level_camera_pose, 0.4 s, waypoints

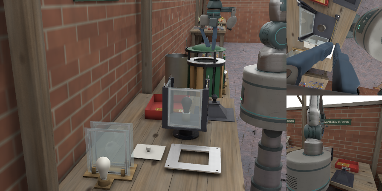R 325 219 1522, -1 100 0, 98 1 -21, 5. Base. Camera 684, 0 29 96, 100 1 0
R581555631499600500598501479005 B500500500

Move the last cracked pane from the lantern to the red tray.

R580593631499600500598500478021
